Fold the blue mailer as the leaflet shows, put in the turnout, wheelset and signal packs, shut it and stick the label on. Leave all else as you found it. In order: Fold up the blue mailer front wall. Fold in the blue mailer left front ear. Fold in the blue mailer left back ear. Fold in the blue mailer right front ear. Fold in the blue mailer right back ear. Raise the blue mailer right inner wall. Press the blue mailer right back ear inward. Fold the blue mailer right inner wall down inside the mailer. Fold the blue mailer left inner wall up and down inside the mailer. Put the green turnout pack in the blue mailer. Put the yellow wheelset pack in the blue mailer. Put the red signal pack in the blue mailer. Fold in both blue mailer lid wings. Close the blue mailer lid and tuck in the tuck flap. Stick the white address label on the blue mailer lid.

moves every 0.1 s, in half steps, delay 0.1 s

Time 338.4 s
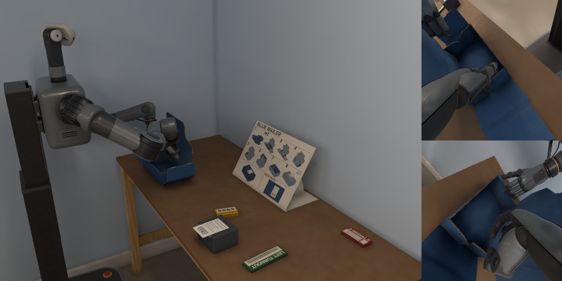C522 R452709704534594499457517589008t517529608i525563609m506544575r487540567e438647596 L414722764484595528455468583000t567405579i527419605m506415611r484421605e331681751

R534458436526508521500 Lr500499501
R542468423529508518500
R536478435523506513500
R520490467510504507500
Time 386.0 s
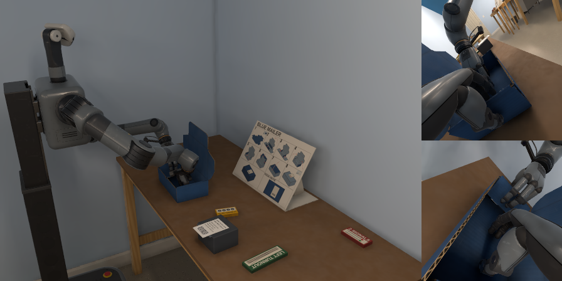C522 R464735680512599509463497593056t516510623i527583625m506582625r487540567e432650584 L445726709513598483456521588041t517481624i526424625m506424625r487459567e344684738

L496500521489500496500t500501500m500502499r500501499
Li500503499
Lm500503499
Rt502498500 Li500504499m500504499
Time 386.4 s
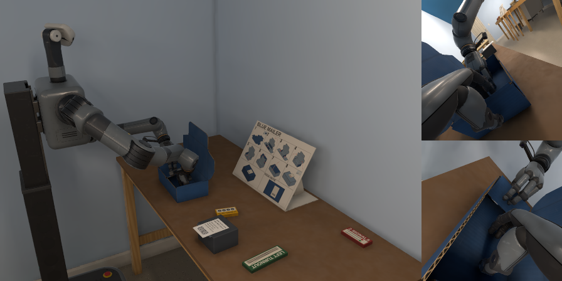C522 R464735680513599508463497593055t517511624i527583625m506582625r487540567e432649584 L444725711515596477457528586042t517481624i526422625m506422625r487460567e342685739

Li500505499
L502512506501498502500m500505499
L502522506505500504500
L500532507505500504500i500505500
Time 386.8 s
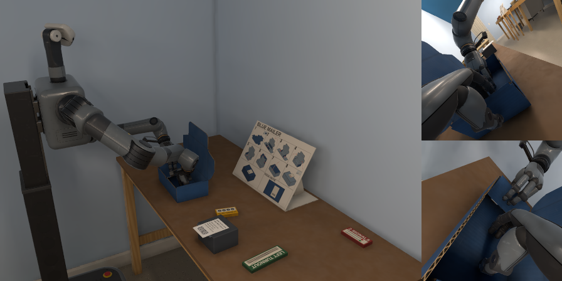C522 R464735680513599508463497593055t517511624i527583625m506582625r487540567e432649584 L445726711516596477457527586041t517482624i526424624m506424625r487460566e342685738

Ri501508500 L500540507m500504499r500500502
L499542508r500500503
R496530498 L497540510r500500504
Lr500500504
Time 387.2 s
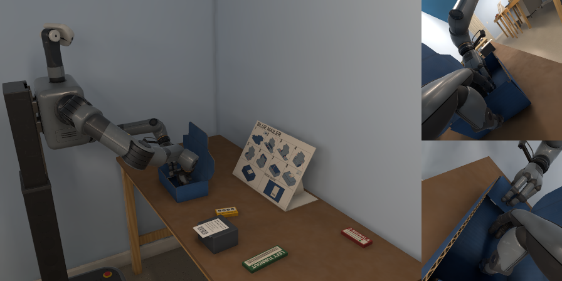C522 R464735680513599509463497593055t516511624i527583625m506582625r487540567e432650584 L445727710517596480458526587039t517482624i526426625m506427624r487458562e343685738

R498532497 Lm500501500r500500505
Li500501500r500501506
Ri501507501 Lm500500501
Lr500502507
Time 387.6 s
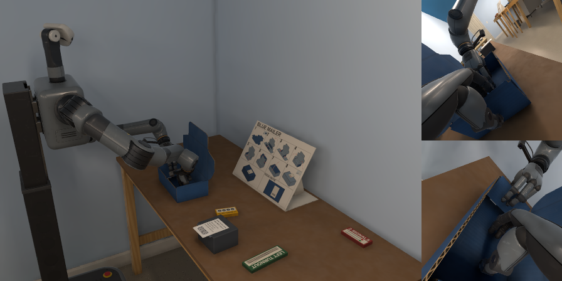C522 R464735680513599509463497593055t516511624i527583625m506582625r487540567e432650584 L445727710518596480458526587039t517482624i526426625m506426624r487457562e343685738

hold
L499538506i500501499r500503508
Rt503498500 L501540502m500499500
L502540496i500500499r500502508
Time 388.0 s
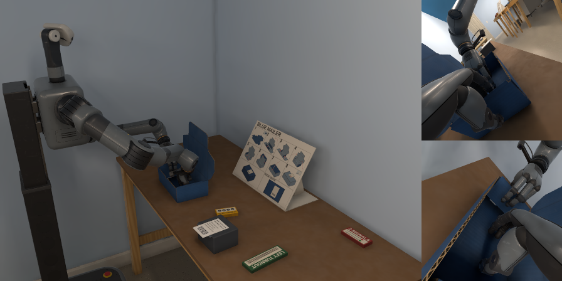C522 R464735680513599509463496593055t516511624i527582625m506582625r487540567e432650584 L445727710518596480458526587039t517482624i526426624m506426625r487459562e343685738

Ri501508500 L504538492i500499500r500502509
L502538493r500502510
Rt502499500i501508499 Li500499501r500502511
Rt502500500 L500538500r500502512
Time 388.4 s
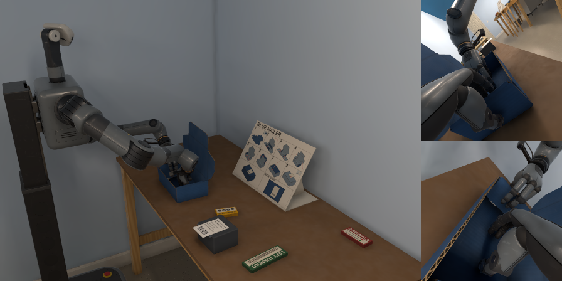C522 R464735680513599509463496593056t517510623i527582625m506582625r487540567e432650584 L446727709518596481457525587040t517482624i526426624m506425625r487461562e343685737

Lr500501512
Lr500501512
L498538501t500496500m500504500r500499508
Rt502501501 L499528506499500511500t500494500m500505500r500498504
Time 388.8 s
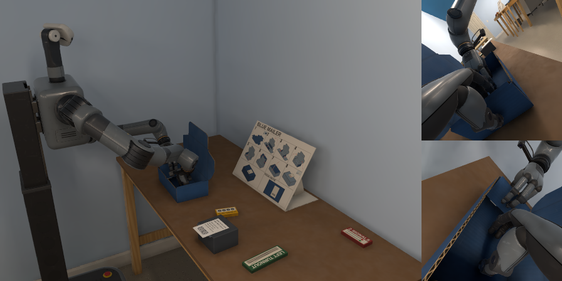C522 R464735680513599508463497593056t517510623i527583624m506582625r487540567e432650584 L446727709518596481457525587040t517482624i526425625m506425625r487463564e343685737

L499520508500500513500m500501500r500497503
L499518508t500498500
L499514508499502508500t500494498i500504499m500505498r500499503
R498530497i501507501 L499512508500502507500t500493498r500500502
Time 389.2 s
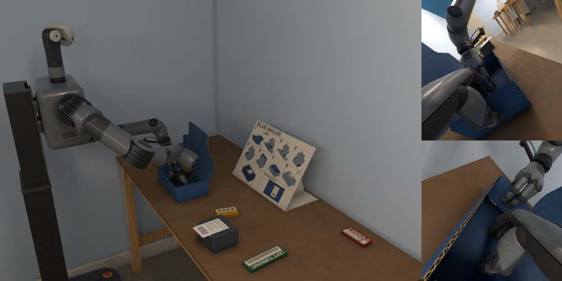C522 R464735680513599508463498593056t517511624i527583624m506582625r487540567e432650584 L445727710515597482456523587035t517477624i526425625m506425625r487460563e343685738

Ri501506501 L500510507r500500501
hold
Rt501501500 Li500502500
R496530495
R498528497 L500510507500498503500
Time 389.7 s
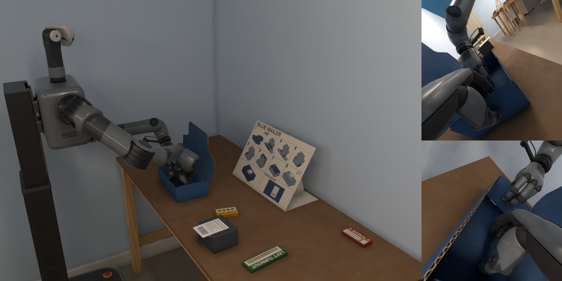C522 R464735680513599508463497593055t517511624i527583625m506582625r487540567e432650584 L445727710514598483457522588029t517474623i526427624m506428624r487459563e344685739

Li500502500
hold
R496528498i500505500 L500508507
Rt501500500 Lt501497500
R498528497 Li500503500
Lm500505500
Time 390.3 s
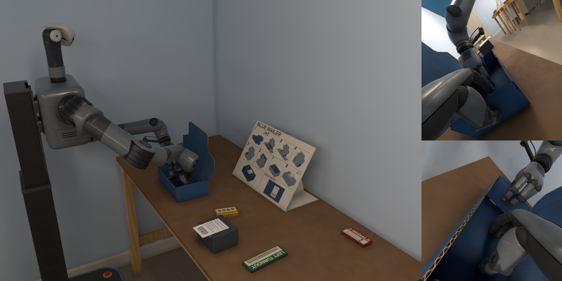C522 R464735680512599508463497593056t517510624i527583625m506582625r487540567e432649584 L445726710514598483456521587029t517473623i526427624m506428624r487459564e343685739

Lm500505499
Lt500497499i500503499
L502508506
Rt500501500i500505501
hold
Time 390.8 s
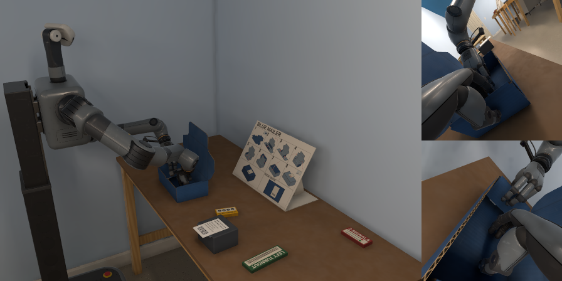C522 R464735680512599508463497593056t517511624i527583625m506582625r487540567e432649584 L445726710514598483456521587028t517473623i526428624m506429625r487459564e343685739

Lt501497500
Ri500505500
L500506507
Rt500502500 Lt501496499m500505499
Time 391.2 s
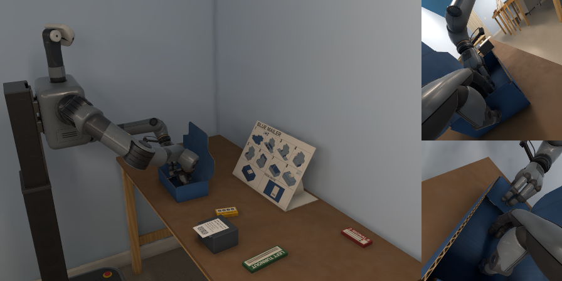C522 R464735680512599509463496593056t517510623i527583625m506582625r487540567e432650584 L445726710513598483456521587027t517473623i526429624m506429624r487459564e343685739

L502504506i500503500
hold
hold
Ri500504500 Lm500505499
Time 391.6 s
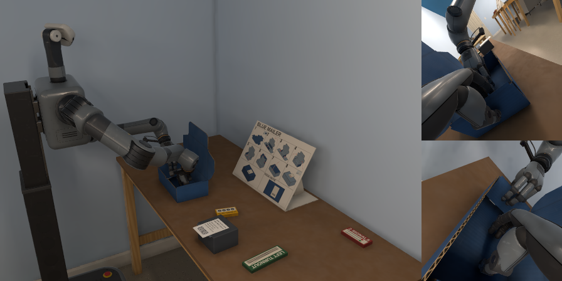C522 R464735680512599508463497593056t517510623i527583625m506582625r487540567e432650584 L445726711513598483456521587026t517472623i526429624m506429625r487459564e343685739

hold
hold
Rt500502501 L502506506
hold
